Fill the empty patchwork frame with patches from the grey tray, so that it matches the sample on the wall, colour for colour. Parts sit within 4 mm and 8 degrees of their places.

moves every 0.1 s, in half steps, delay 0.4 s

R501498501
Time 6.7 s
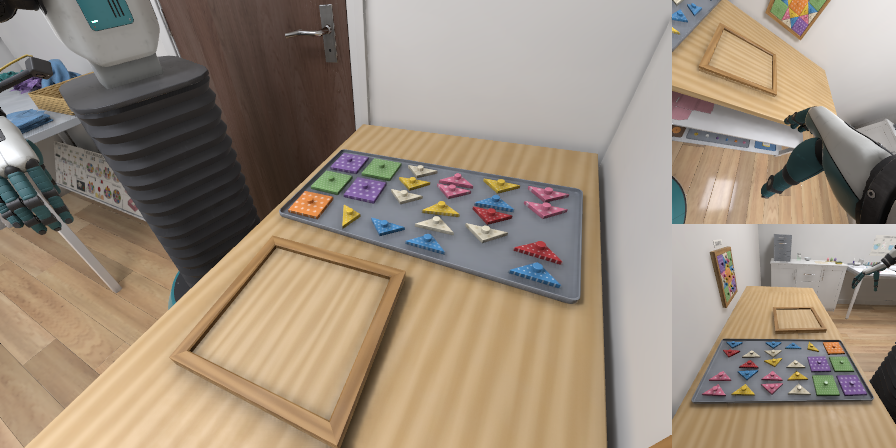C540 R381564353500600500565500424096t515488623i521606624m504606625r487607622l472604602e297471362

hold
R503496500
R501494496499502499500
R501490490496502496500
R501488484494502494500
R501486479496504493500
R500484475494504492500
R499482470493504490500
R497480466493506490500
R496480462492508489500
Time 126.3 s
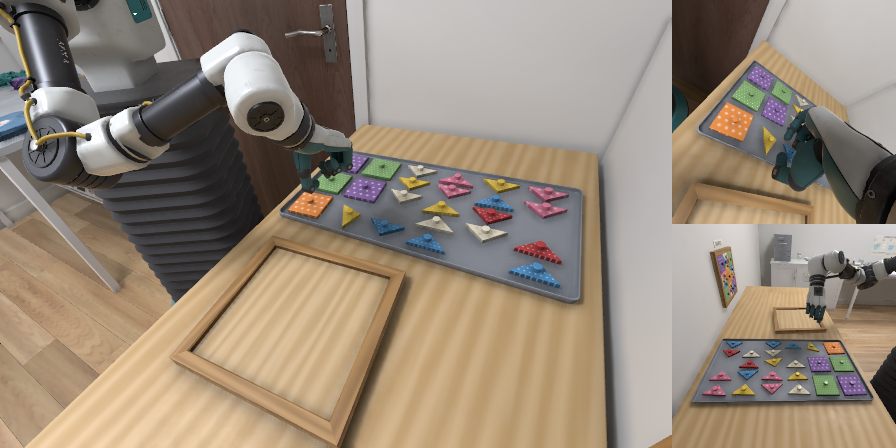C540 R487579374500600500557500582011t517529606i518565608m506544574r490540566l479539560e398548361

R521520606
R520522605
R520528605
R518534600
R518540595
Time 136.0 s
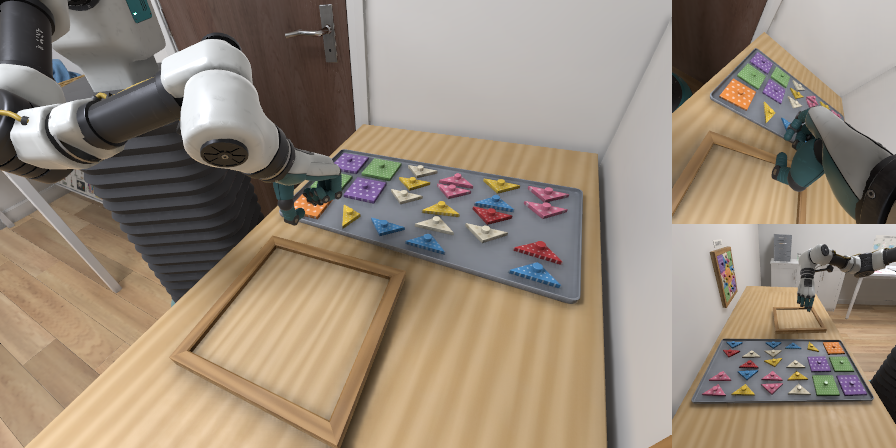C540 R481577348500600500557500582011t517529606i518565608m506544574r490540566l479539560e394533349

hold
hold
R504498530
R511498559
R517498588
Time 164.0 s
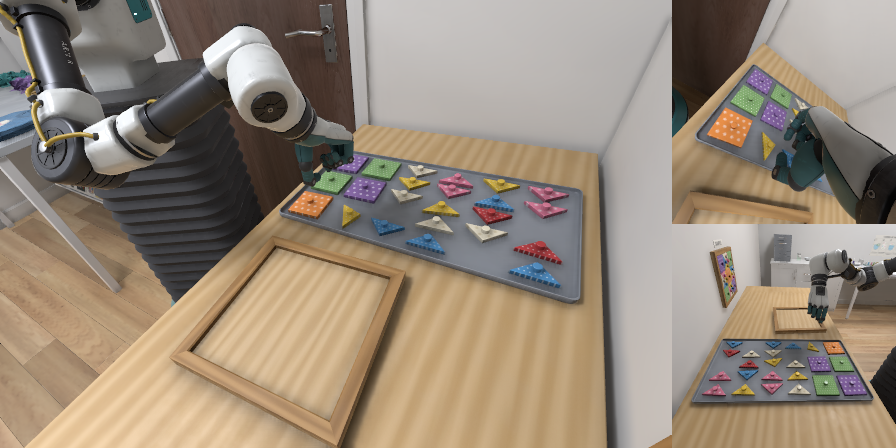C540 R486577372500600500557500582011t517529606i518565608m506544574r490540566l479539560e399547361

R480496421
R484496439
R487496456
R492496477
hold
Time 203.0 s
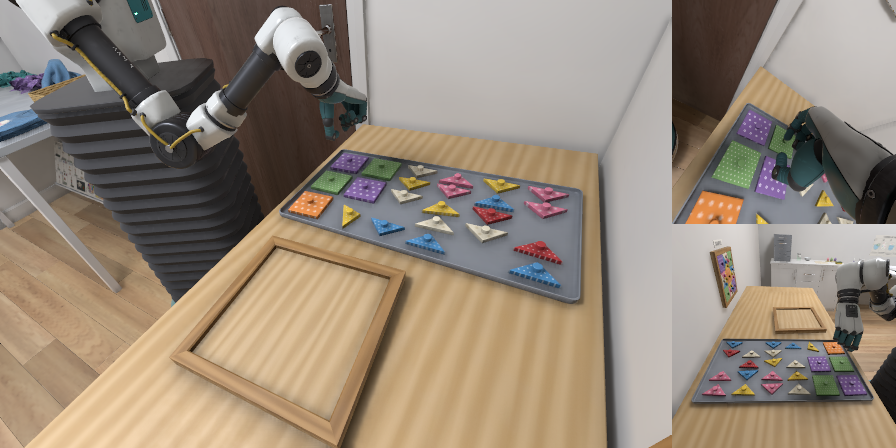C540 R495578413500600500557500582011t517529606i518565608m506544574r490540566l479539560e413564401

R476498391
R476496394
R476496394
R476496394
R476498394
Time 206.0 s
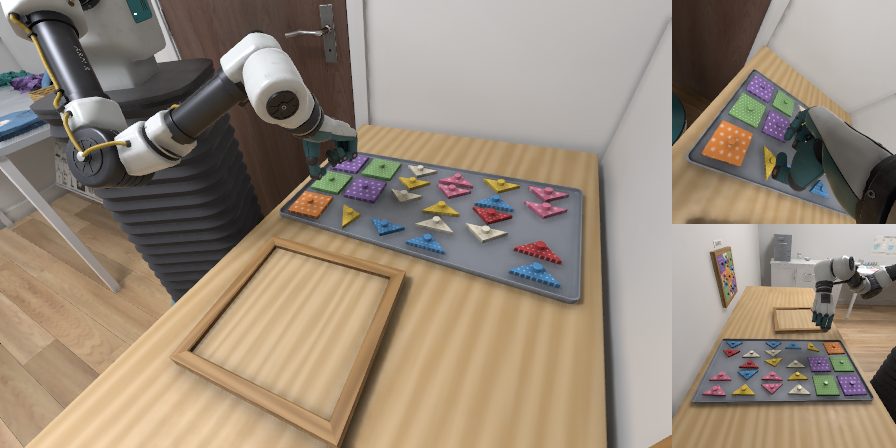C540 R489581387500600500557500582011t517529606i518565608m506544574r490540566l479539560e401554370

R520528605
R518534600
R518540595
R514546582
R510546564
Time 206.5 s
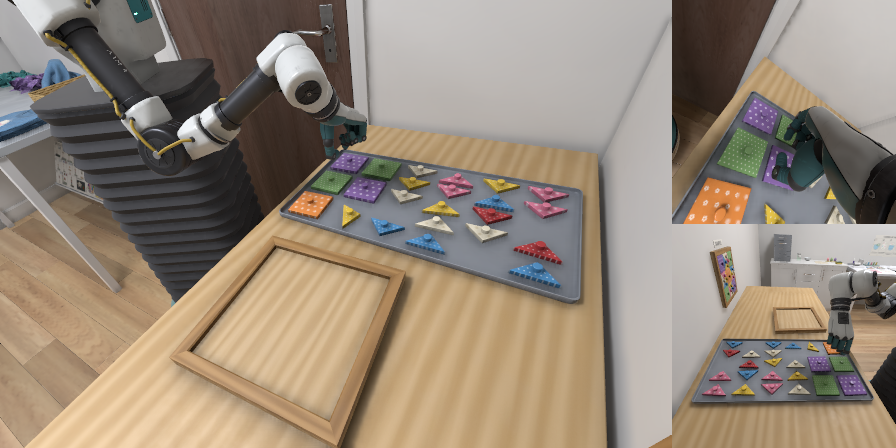C540 R495587413500600500557500582011t517529606i518565608m506544574r490540566l479539560e410566399

R504542538
R501536521
R500520508
hold
hold
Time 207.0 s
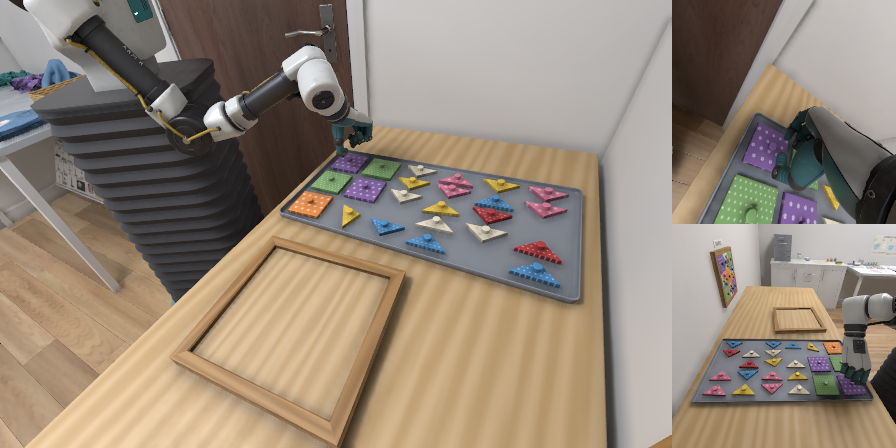C540 R499599434499600500557500582011t517529606i518565608m506544574r490540566l479539560e412567423

hold
R499494501
R499488501
R499466501
R499444501
R499428496
R494424486
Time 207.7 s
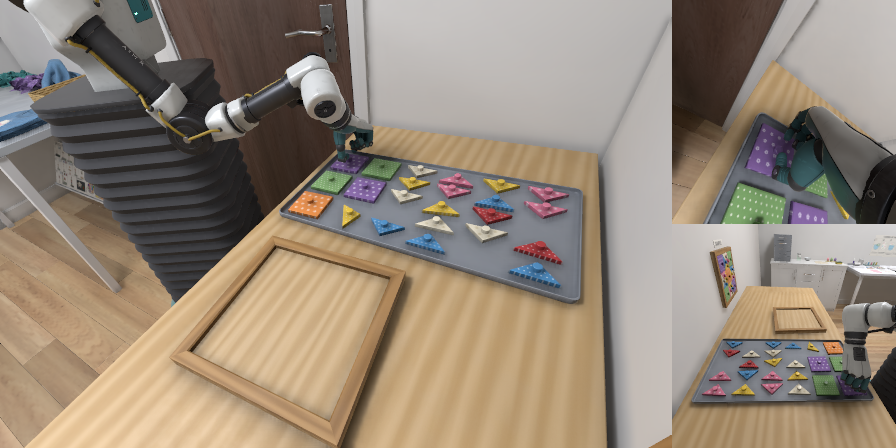C540 R499602435500600500557500582011t517529606i518565608m506544574r490540566l479539560e411567425

R492422463
R486424441
R480442418
R477462404
R476482394
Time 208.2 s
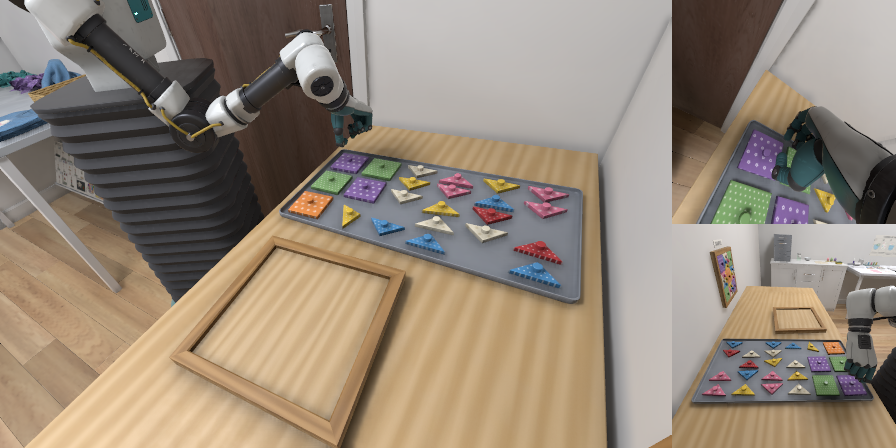C540 R499590434500600500557500582011t517529606i518565608m506544574r490540566l479539560e414566425

R476492394
R476498394
R476498394
R476498394
R476496394
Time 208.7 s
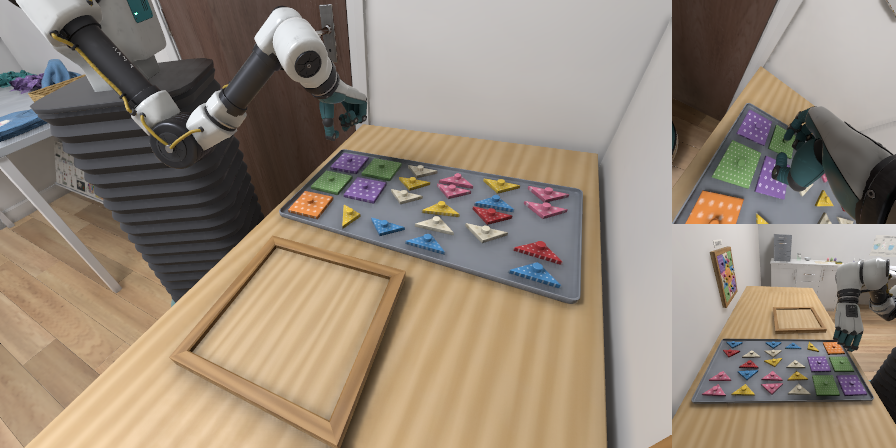C540 R495578413500600500557500582011t517529606i518565608m506544574r490540566l479539560e413564401

R475496393
R475496393
R476498394
R477498393
R476496391
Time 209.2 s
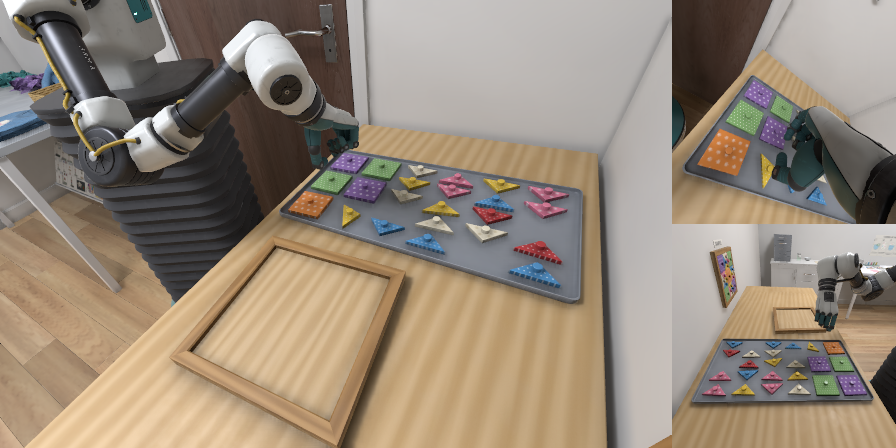C540 R489578385500600500557500582011t517529606i518565608m506544574r490540566l479539560e402554370

R476496394
R477496407
R482496419
R484496439
R489496458
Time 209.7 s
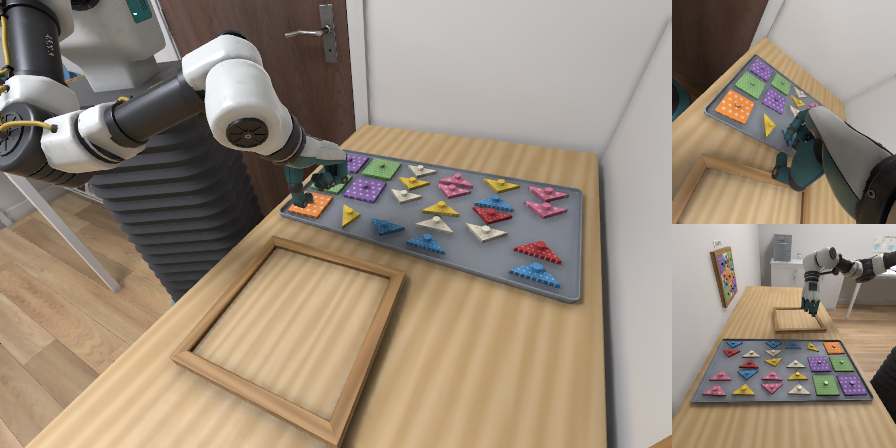C540 R483578358500600500557500582011t517529606i518565608m506544574r490540566l479539560e394538352

R492496477
hold
hold
hold
R506498531
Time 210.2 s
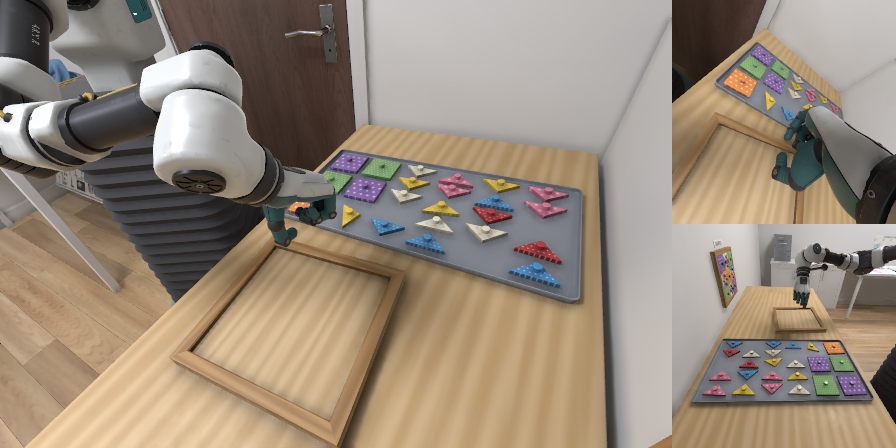C540 R479578338500600500557500582011t517529606i518565608m506544574r490540566l479539560e395531348

R511498559
R516498586
R518498598
R520502607
R523502610
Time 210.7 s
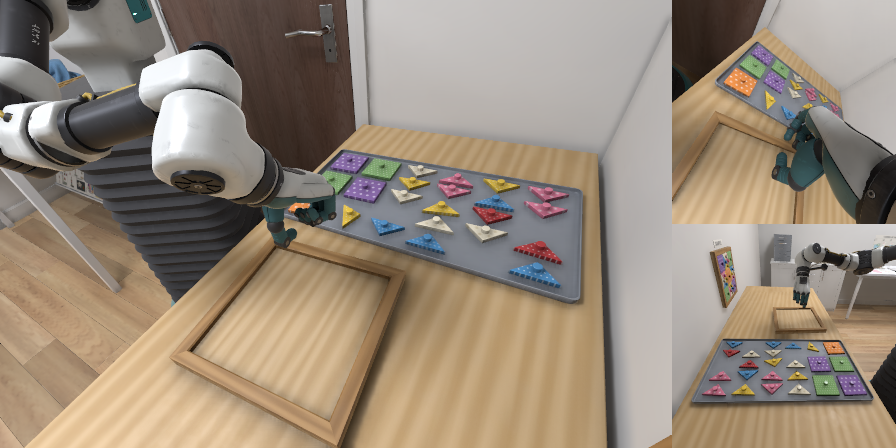C540 R480578341500600500557500582011t517529606i518565608m506544574r490540566l479539560e395531348

R521504609
R521506609
R521508609
R520510607
R521512609
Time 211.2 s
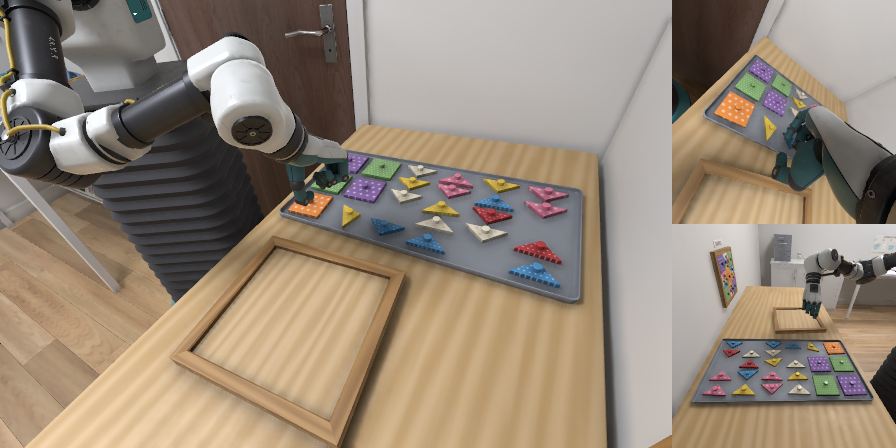C540 R485579365500600500557500582011t517529606i518565608m506544574r490540566l479539560e395541355

R521514606
R520516607
R520520605
R520524605
R518528603
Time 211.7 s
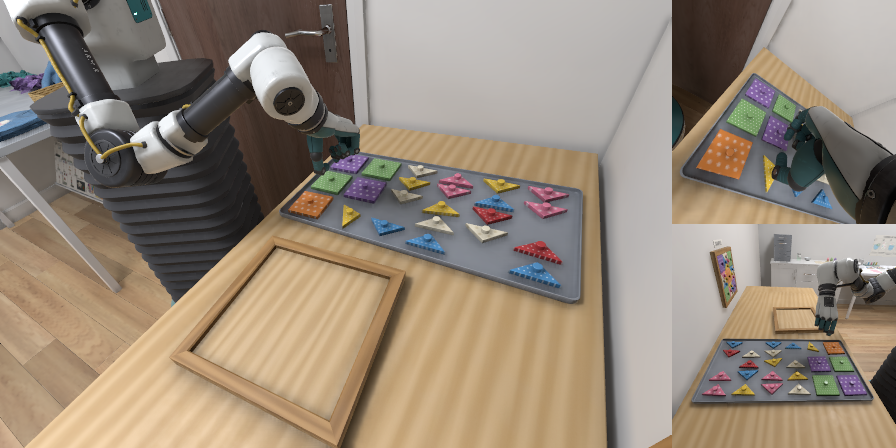C540 R490582392500600500557500582011t517529606i518565608m506544574r490540566l479539560e403558375

R518534600
R518540595
R516544581
R511548565
R504542538
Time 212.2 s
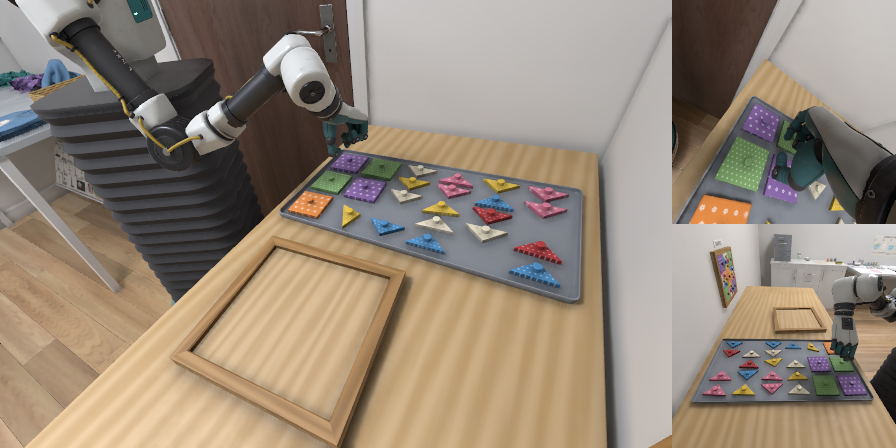C540 R496589419500600500557500582011t517529606i518565608m506544574r490540566l479539560e411567406

R500536520
R500520508
hold
hold
hold
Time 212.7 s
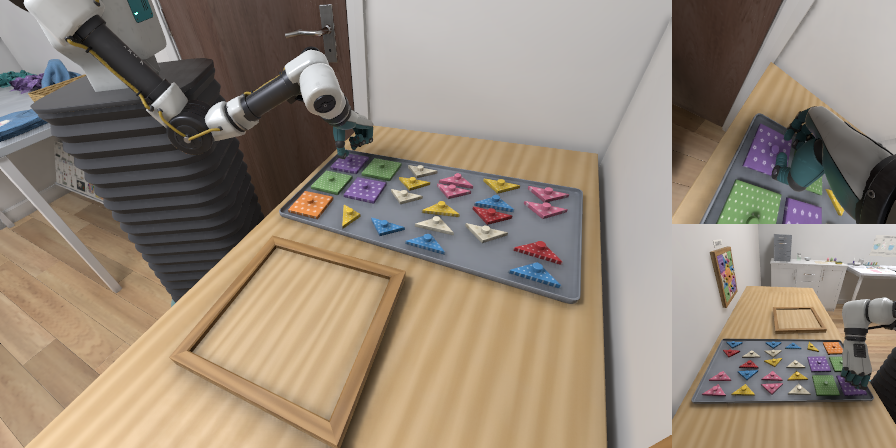C540 R499601434500600500557500582011t517529606i518565608m506544574r490540566l479539560e412567425

R499494501
R499486501
R499466501
R497444500
R496428496
R494426486
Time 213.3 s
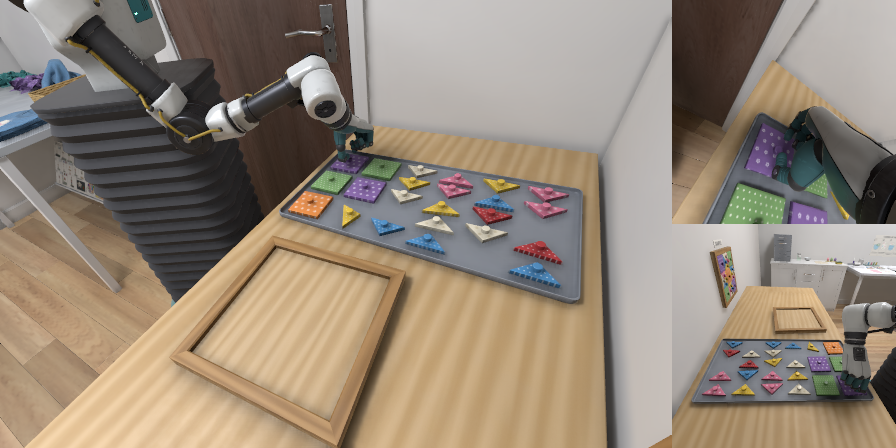C540 R499602435500600500557500582011t517529606i518565608m506544574r490540566l479539560e411567425

R493422465
R486424441
R480442418
R477464404
R477482395
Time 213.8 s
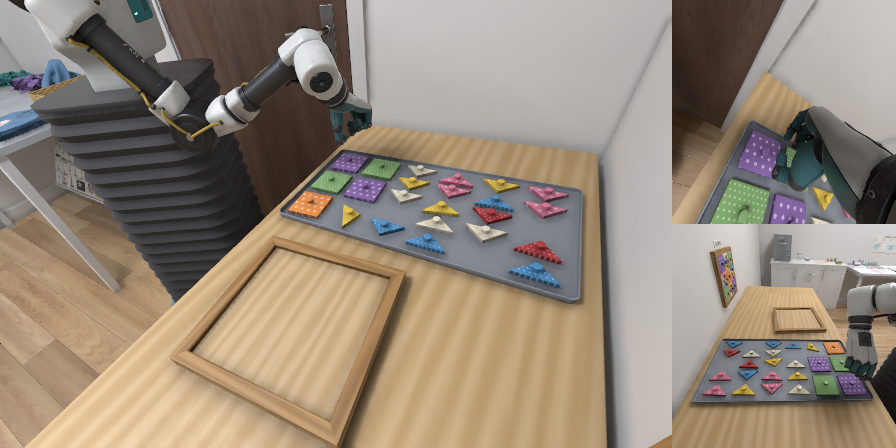C540 R499588433500600500557500582011t517529606i518565608m506544574r490540566l479539560e414566425

R476492391
R476498394
R475496395
R476496394
R475496393
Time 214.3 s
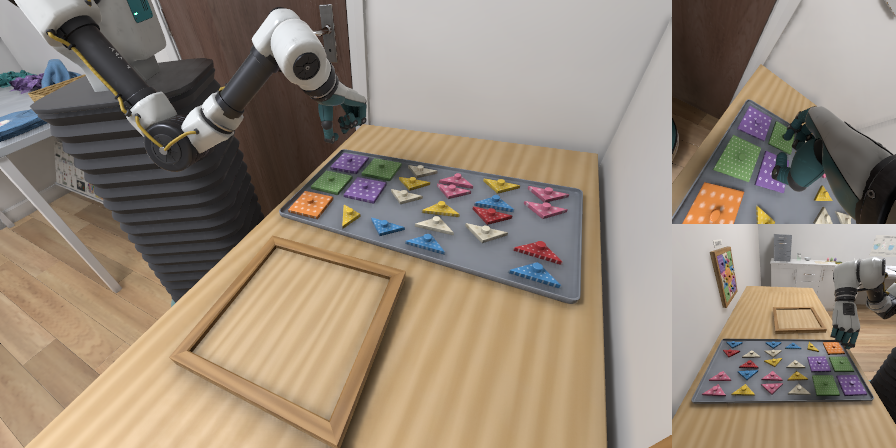C540 R494578410500600500557500582011t517529606i518565608m506544574r490540566l479539560e413564400

R476498394
R476496394
R476496394
R476496391
R475498393
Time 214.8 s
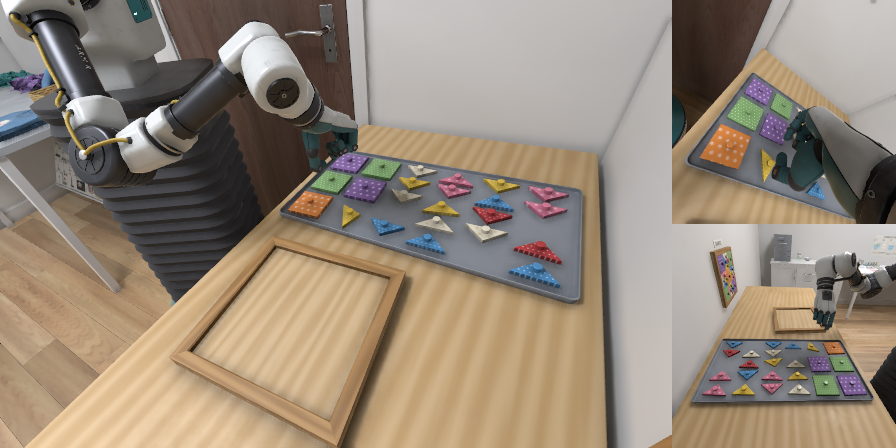C540 R488578382500600500557500582011t517529606i518565608m506544574r490540566l479539560e402554370

R476496394
R480496407
R482496419
R484498439
R487496456
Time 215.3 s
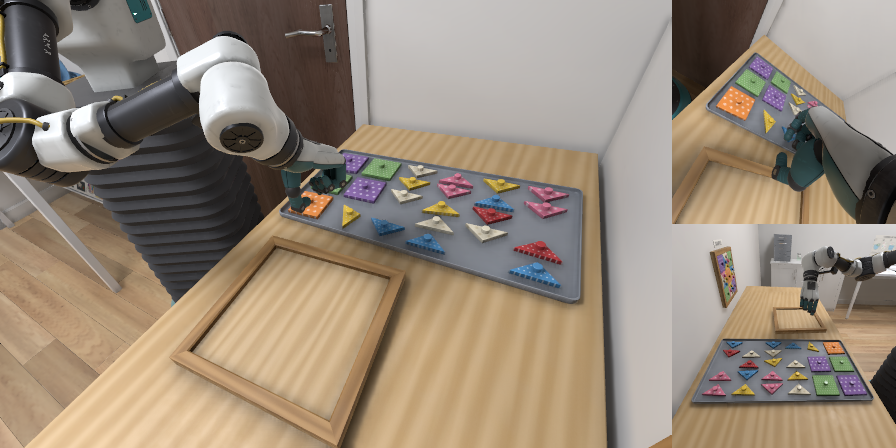C540 R482578355500600500557500582011t517529606i518565608m506544574r490540566l479539560e394538352

R493496479
R497496494
hold
hold
R503496531
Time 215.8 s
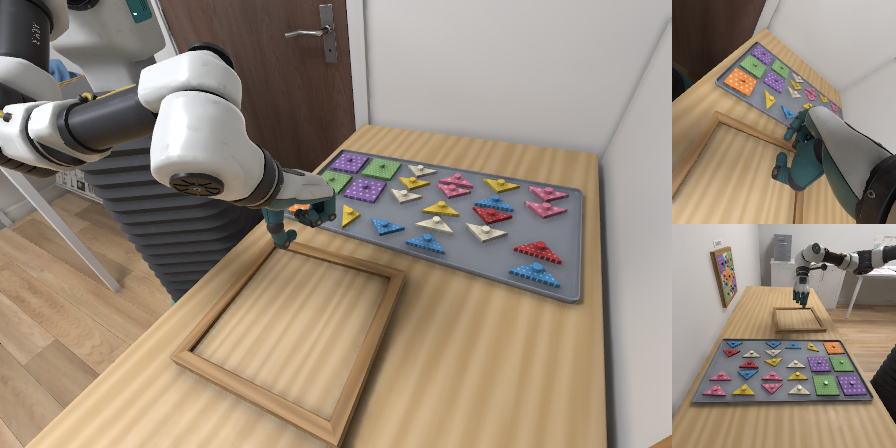C540 R479578338500600500557500582011t517529606i518565608m506544574r490540566l479539560e395531348

R510498561
R516498586
R518498598
R520502607
R521504609
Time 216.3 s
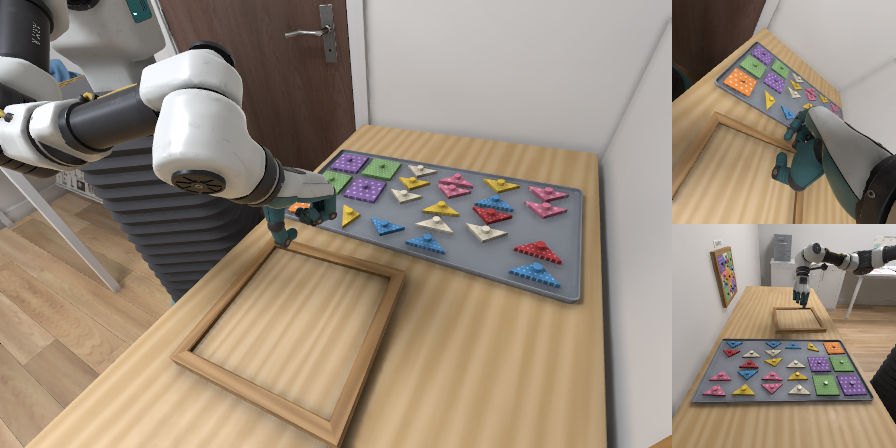C540 R480578341500600500557500582011t517529606i518565608m506544574r490540566l479539560e395531348

R521504609
R521504606
R523508610
R521510609
R520512610
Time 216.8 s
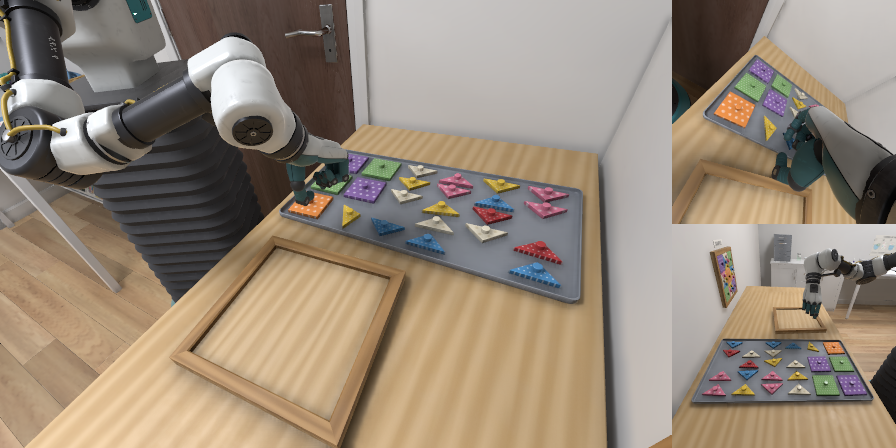C540 R485579365500600500557500582011t517529606i518565608m506544574r490540566l479539560e395541355

R520514605
R520518605
R520520605
R520524605
R520528605
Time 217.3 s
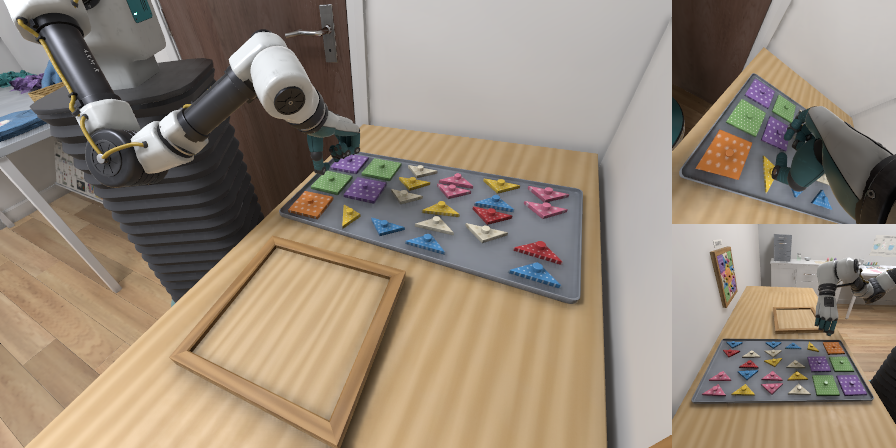C540 R490582393500600500557500582011t517529606i518565608m506544574r490540566l479539560e403558375

R518534600
R517540596
R513544581
R511546562
R506542540
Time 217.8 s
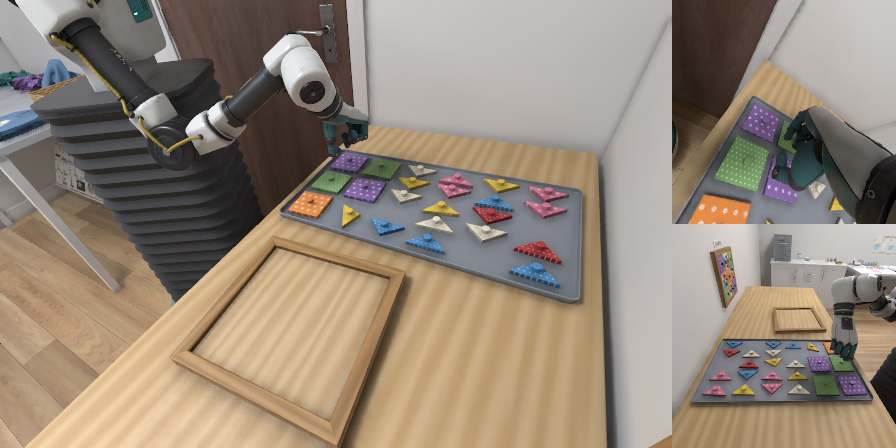C540 R496589419500600500557500582011t517529606i518565608m506544574r490540566l479539560e411567405

R501536521
R500520508
hold
hold
hold
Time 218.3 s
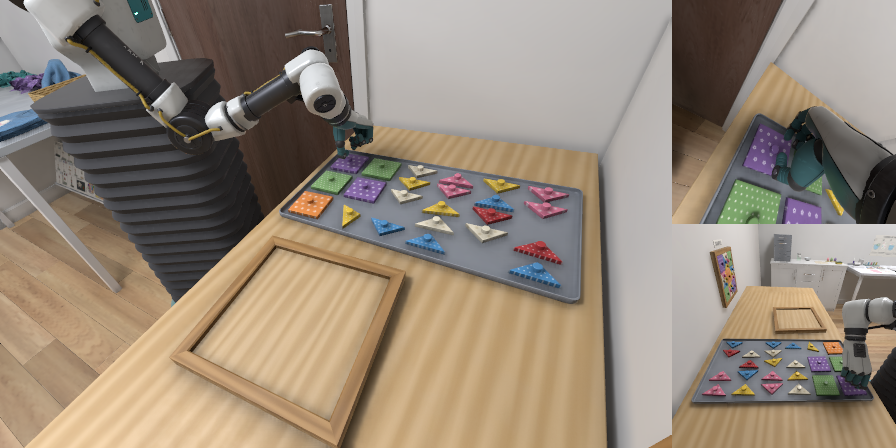C540 R499601435500600500557500582011t517529606i518565608m506544574r490540566l479539560e412567425

R497494503
R497488503
R499466501
R499444499
R499428496
R494426486
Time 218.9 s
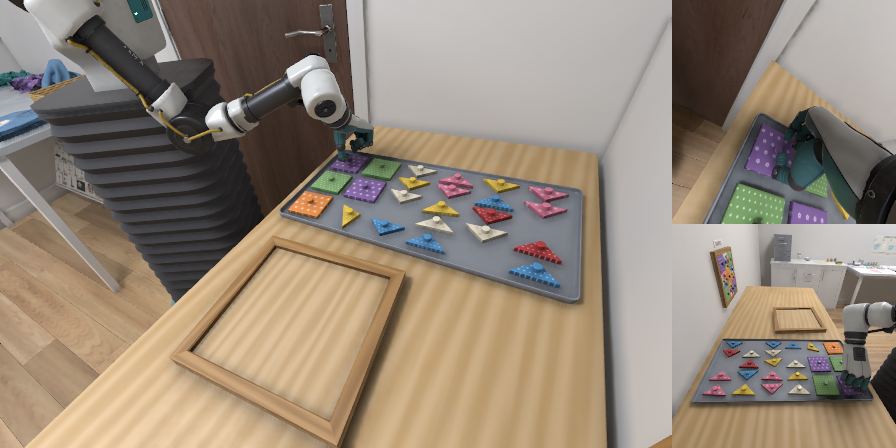C540 R499602435500600500557500582011t517529606i518565608m506544574r490540566l479539560e411567425

R492420463
R486424441
R480442418
R477464404
R476484394
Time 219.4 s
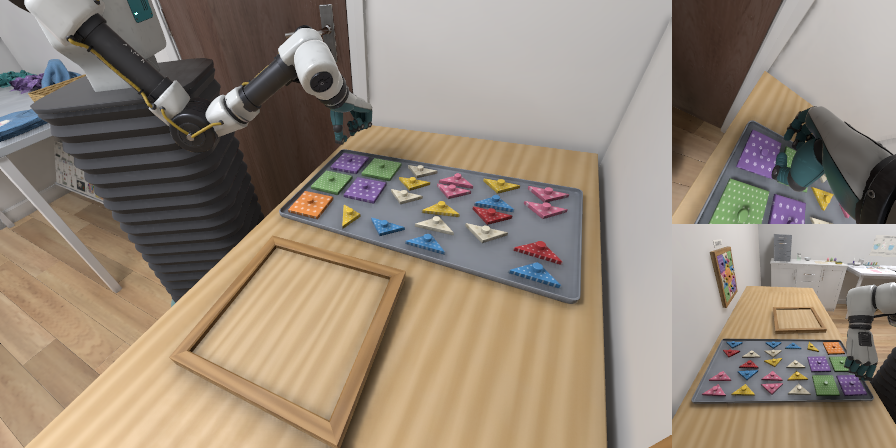C540 R499588433500600500557500582011t517529606i518565608m506544574r490540566l479539560e414566425

R476492391
R475498393
R476496394
R476498394
R476496394
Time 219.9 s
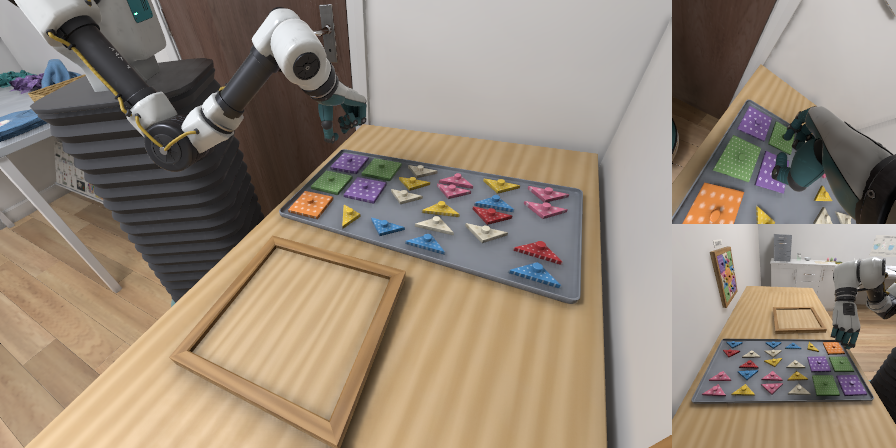C540 R494578410500600500557500582011t517529606i518565608m506544574r490540566l479539560e413564401

R475498393
R476496394
R476496394
R477496393
R475498393
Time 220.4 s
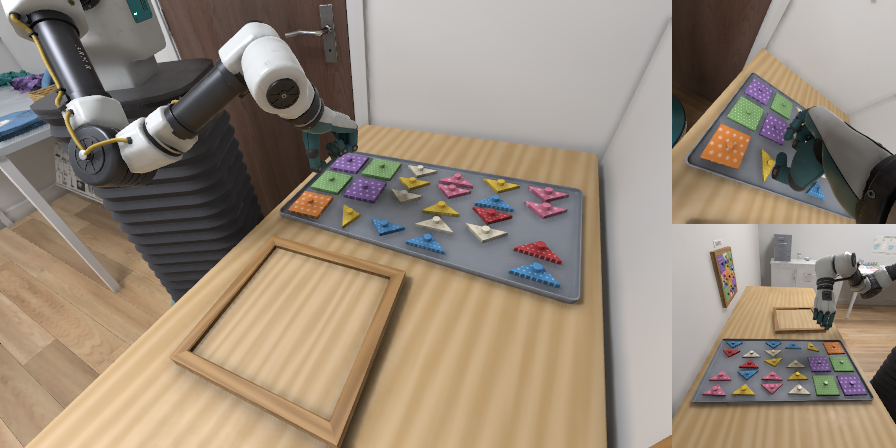C540 R488578382500600500557500582011t517529606i518565608m506544574r490540566l479539560e402554370

R476496394
R477496404
R482496419
R486496441
R489496458
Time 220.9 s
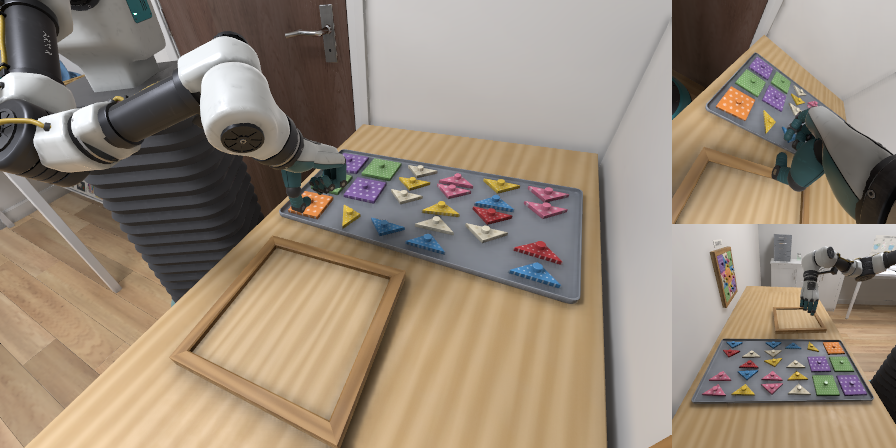C540 R482578355500600500557500582011t517529606i518565608m506544574r490540566l479539560e395538352

R493496479
hold
hold
hold
R504498530
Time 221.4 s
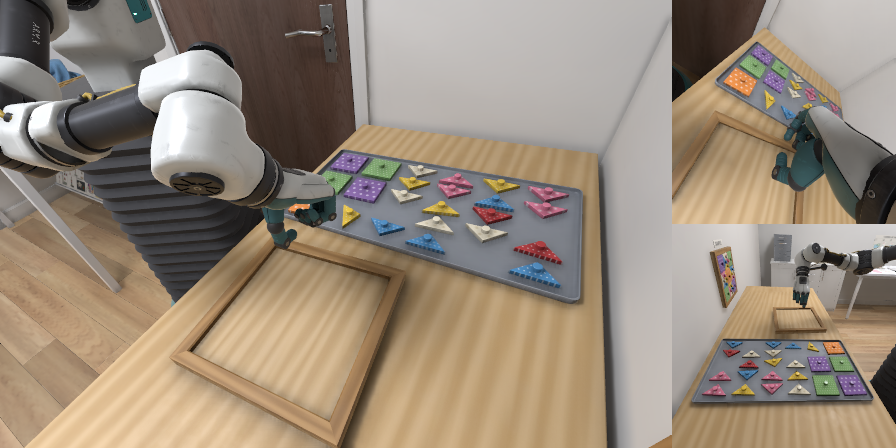C540 R479578338500600500557500582011t517529606i518565608m506544574r490540566l479539560e395531348

R510498561
R516498586
R518498600
R520502607
R521502609
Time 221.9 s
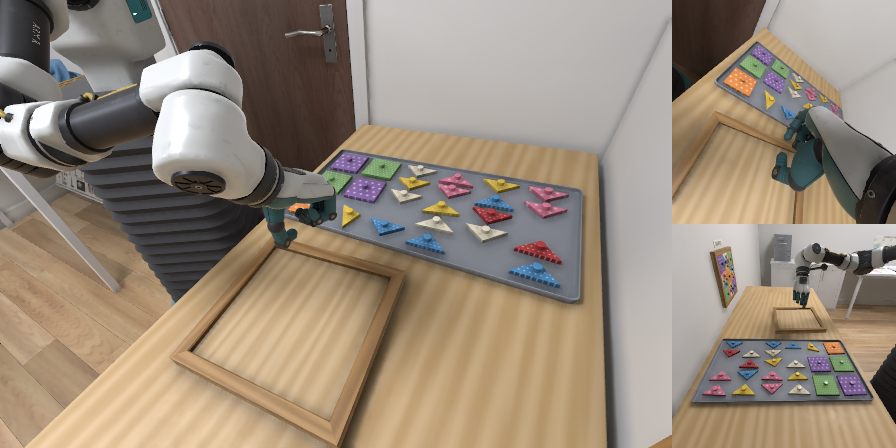C540 R480578340500600500557500582011t517529606i518565608m506544574r490540566l479539560e395531348

R521504606
R523506610
R521508609
R520508607
R520512607
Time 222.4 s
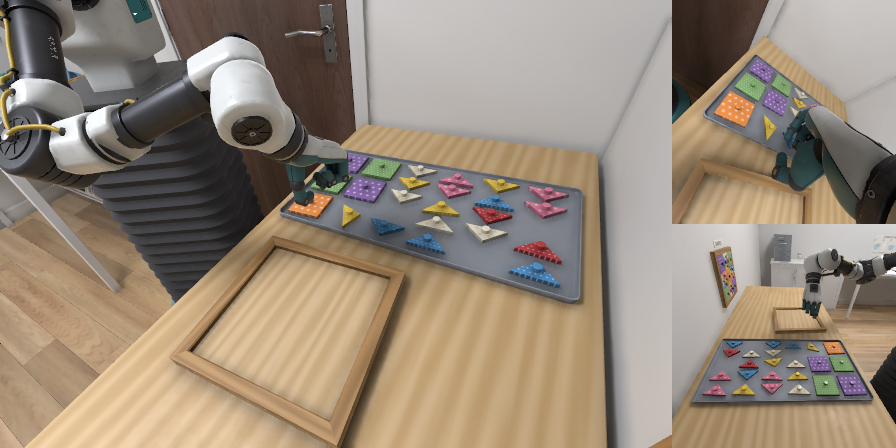C540 R485579365500600500557500582011t517529606i518565608m506544574r490540566l479539560e395541355

R521514606
R521518606
R520520607
R518524606
R518528603
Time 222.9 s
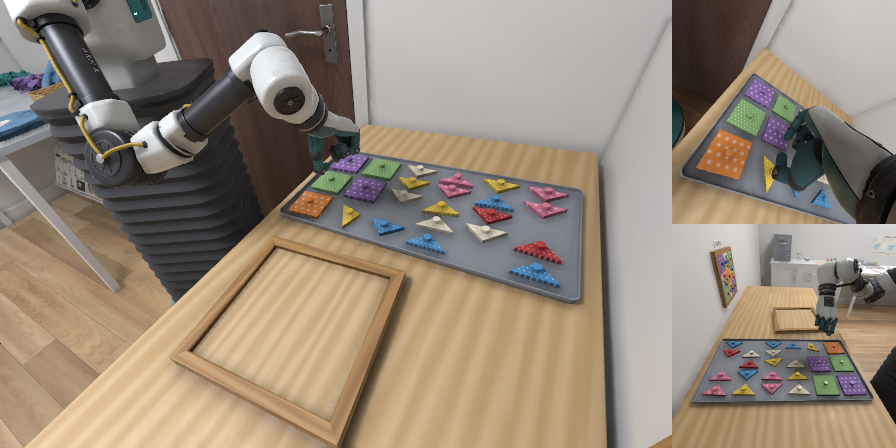C540 R490582392500600500557500582011t517529606i518565608m506544574r490540566l479539560e403558375

R518534600
R517540596
R514544579
R513546564
R507542538
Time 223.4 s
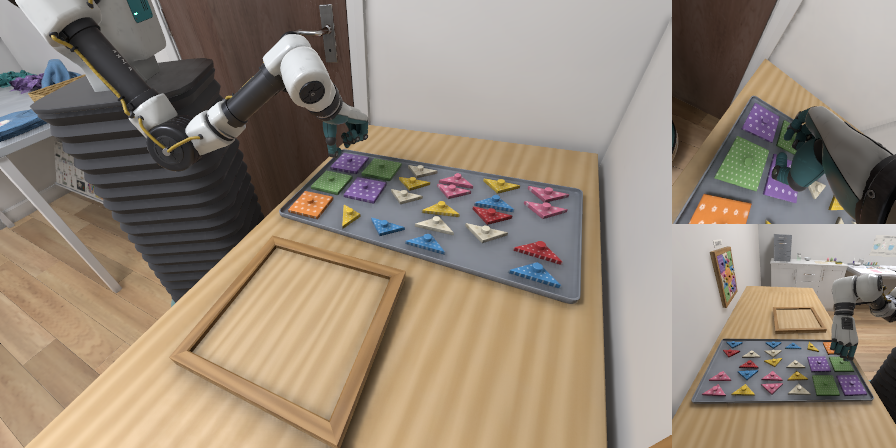C540 R496589419500600500557500582011t517529606i518565608m506544574r490540566l479539560e411567405

R501536521
R497520508
R499506504
hold
hold
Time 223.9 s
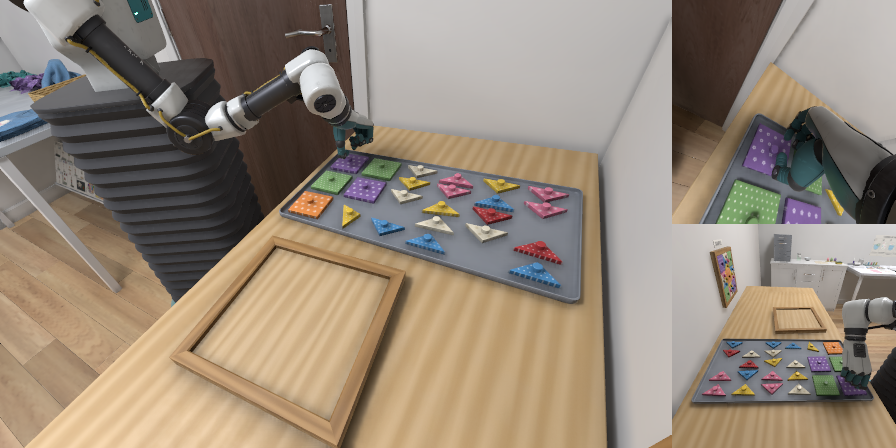C540 R499601434500600500557500582011t517529606i518565608m506544574r490540566l479539560e412567425

hold
R499494501
R499486501
R499466501
R497444500
R496430496
R494424486
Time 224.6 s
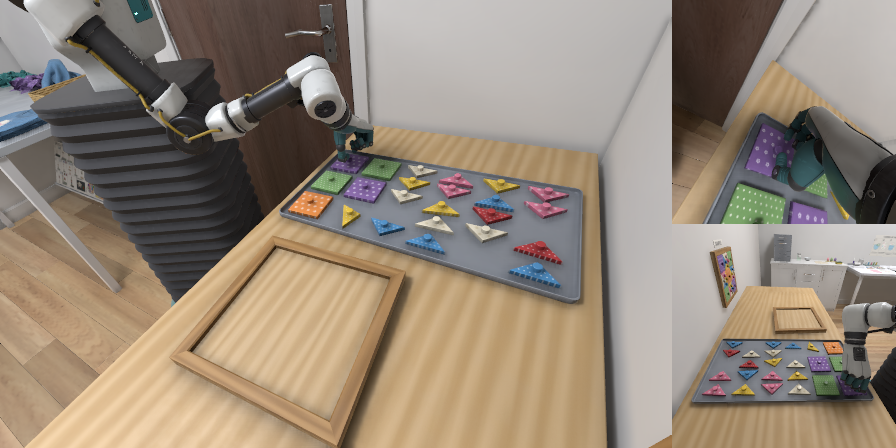C540 R499602435500600500557500582011t517529606i518565608m506544574r490540566l479539560e411567425

R492422463
R487424439
R480442418
R479462402
R476484397
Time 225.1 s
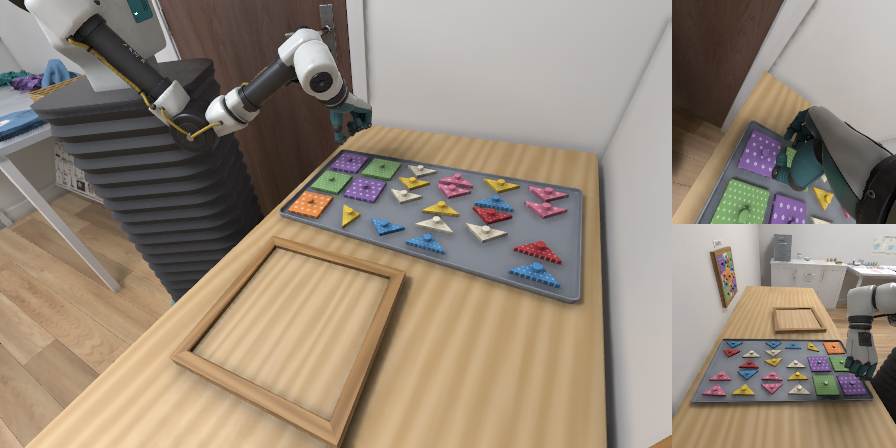C540 R499588433500600500557500582011t517529606i518565608m506544574r490540566l479539560e414566425

R476492394
R475496393
R475496393
R475498393
R476498391
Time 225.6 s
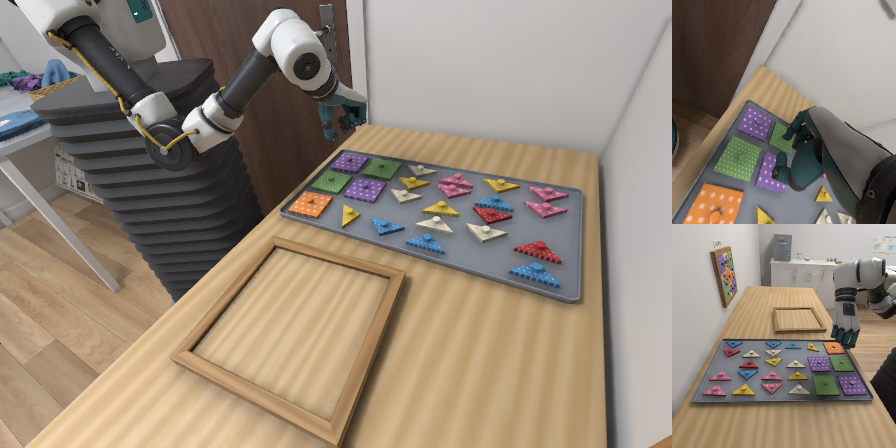C540 R494578410500600500557500582011t517529606i518565608m506544574r490540566l479539560e413564401

R476498394
R476496394
R477496395
R476496394
R476496391
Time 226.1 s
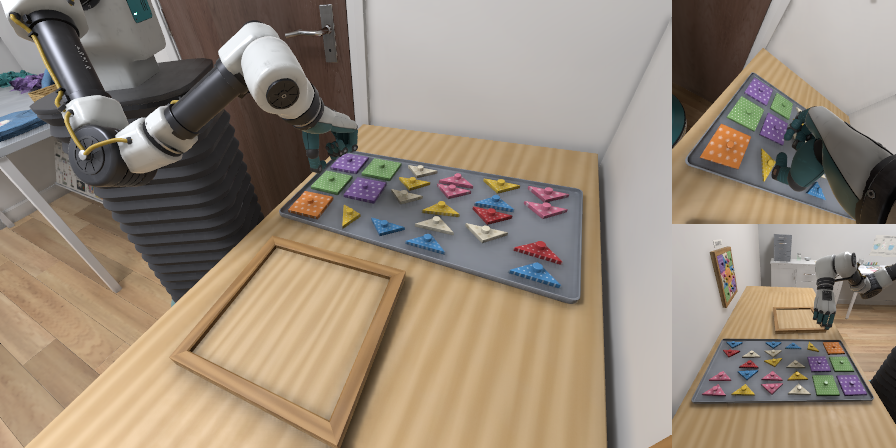C540 R488578382500600500557500582011t517529606i518565608m506544574r490540566l479539560e402554370

R475496395
R479496405
R482496419
R486496441
R489498458
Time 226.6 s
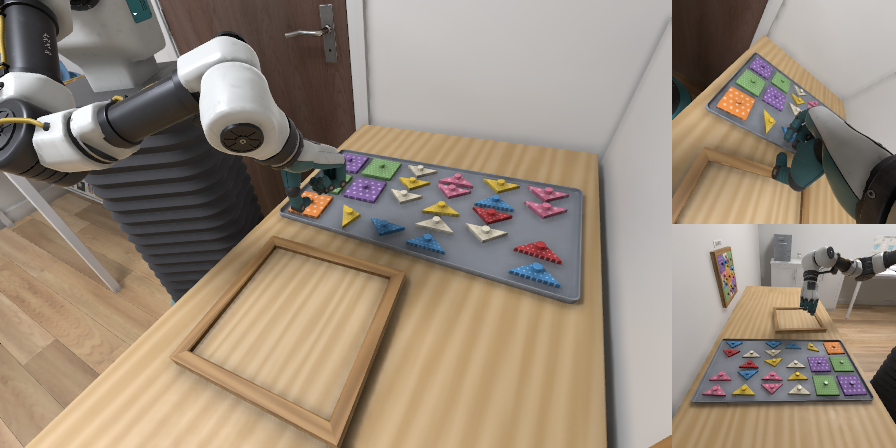C540 R483578355500600500557500582011t517529606i518565608m506544574r490540566l479539560e394538352

R492496477
R496496493
hold
hold
hold
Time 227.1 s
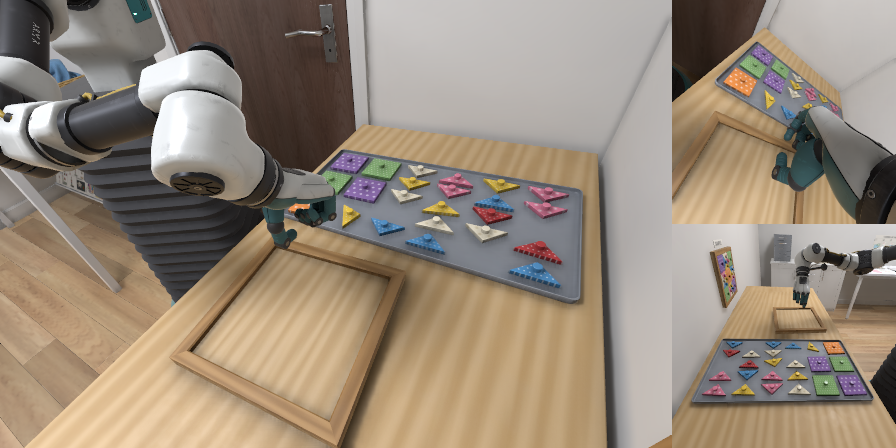C540 R479578338500600500557500582011t517529606i518565608m506544574r490540566l479539560e395531348

R504498530
R511498559
R516498586
R518498600
R520502607
R521502609
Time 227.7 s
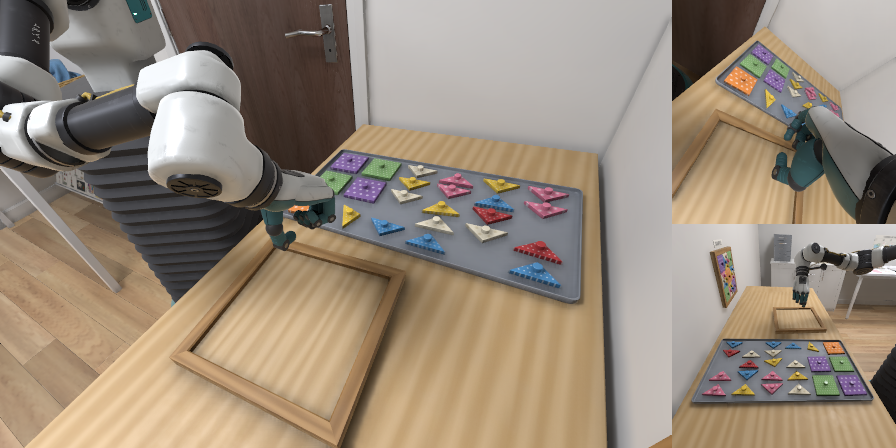C540 R479578339500600500557500582011t517529606i518565608m506544574r490540566l479539560e395531348

R521504609
R521506606
R521508609
R520510607
R520512607
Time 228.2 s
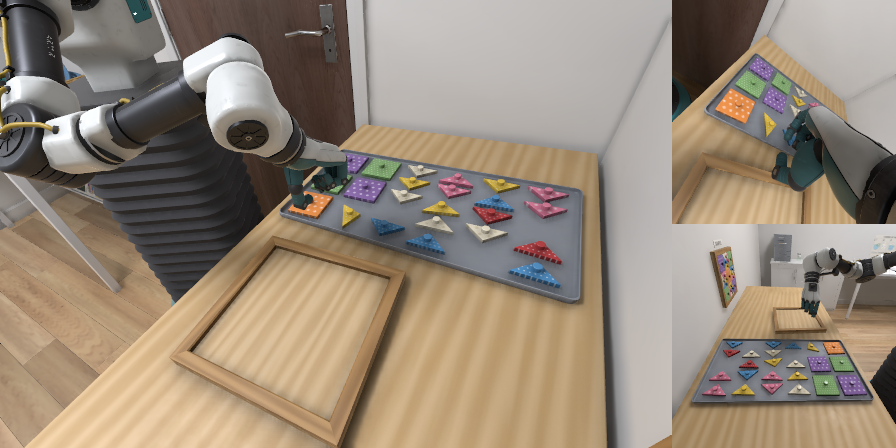C540 R484579363500600500557500582011t517529606i518565608m506544574r490540566l479539560e395542355

R521514606
R520516607
R520520607
R521524606
R520528605
